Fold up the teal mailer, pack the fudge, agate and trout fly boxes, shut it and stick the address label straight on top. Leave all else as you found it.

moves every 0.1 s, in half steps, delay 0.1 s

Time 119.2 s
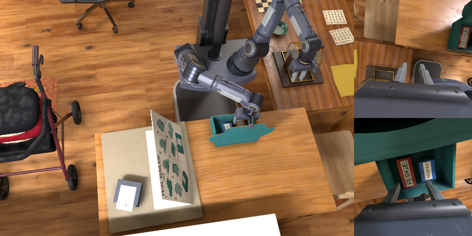C566 R591902428496600503400496507056e524836462 L665879467499598481404494474047e646817555

R414432568525550476500 L496520396519450526500
R411430562527550477500 L494522395520448527500
R408428552527550477500 L490524396519448526500
R405428533526550475500 L483526396519448526500
R404426516526552475500 L476524397519448526500
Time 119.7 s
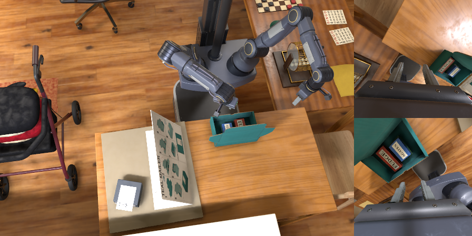C566 R567883442525595521415511552040e497825485 L663885439481598495430483431050e658821518

R414434479526550475500 L464520402519448526500
R427440444526550475500e469512503 L453518404519448526500
R456460411525550476500 L441514409519448526500
R482476389526550475500 L429510413519448526500
R508492383525550474500 L424504423519448526500
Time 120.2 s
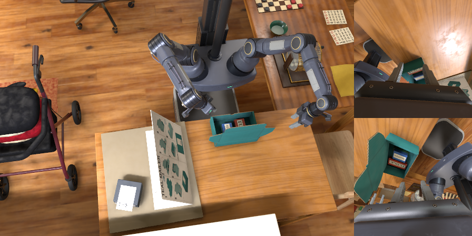C566 R552870425555580523450510586040e490828484 L649890413459591499475487404050e658833490

R521502385523550475500 L418500431519448526500
R528506394522546476500 L420498440518452524500
R529506410519540479500 L433498452515460521500
R519504445511526488500 L458498472509476513500
R507502481
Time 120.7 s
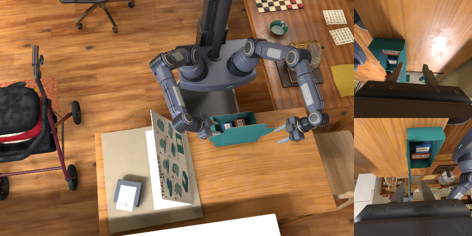C566 R558871400575565512485499599040e492838469 L631891398443582494513502401050e654840479

L500496503
hold
hold
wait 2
R503500503 L501498504
hold
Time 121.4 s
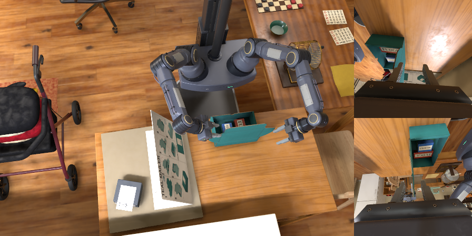C566 R559871400575565511486499599040e493838469 L631890398443582493514501401050e654839480

hold
hold
R525520508500502500500 L493508504
R552544511 L487516506
R564554514e505508488 L490518506500502500500
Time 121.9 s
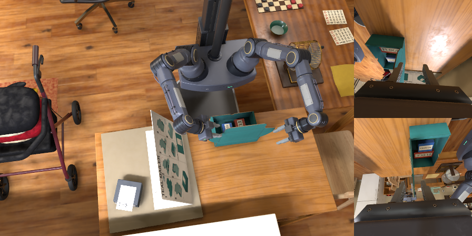C566 R562874401575565511487499599040e493838469 L630892398443582493514501401050e654839480

R559548510499502498460 L494514505
R538530507 L495508504
R514508504500500500500 L498500504
R500498503
hold
